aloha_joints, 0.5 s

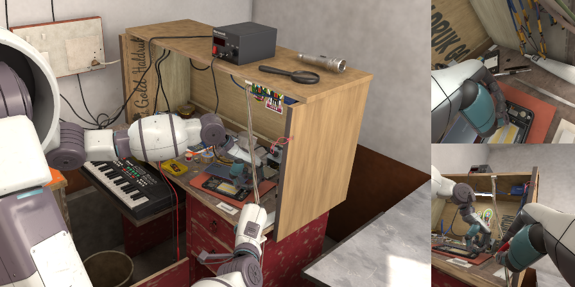R joints 13 37 -22 97 -3 19 53, 647 -179 836, 61 61 -50, 56 11 82, 0, tips 21 43 153, 24 70 155, 9 56 79. L joints 50 11 -37 75 29 -60 10, 803 -18 774, -4 -11 -99, -92 40 -1, 0, tips 24 -50 133, 28 -66 135, 9 -55 79. Torso joints 527. Base. Camera -74 -853 1592, 58 66 -47, 76 -65 3
[0.876, 0.200, -0.638, 1.303, 0.511, -1.041, 0.166, 0.00, 0.024, -0.050, 0.133, 0.028, -0.066, 0.135, 0.009, -0.055, 0.079, 0.233, 0.650, -0.392, 1.700, -0.059, 0.323, 0.918, 0.00, 0.021, 0.043, 0.153, 0.024, 0.070, 0.155, 0.009, 0.056, 0.079, 0.527, 0.000, 0.000, 0.000]

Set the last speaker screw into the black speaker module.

[0.875, 0.198, -0.639, 1.301, 0.509, -1.038, 0.166, 0.00, 0.025, -0.054, 0.131, 0.029, -0.062, 0.133, 0.009, -0.055, 0.079, 0.233, 0.650, -0.392, 1.700, -0.059, 0.323, 0.918, 0.00, 0.023, 0.052, 0.150, 0.025, 0.061, 0.152, 0.009, 0.056, 0.079, 0.527, 0.000, 0.000, 0.000]
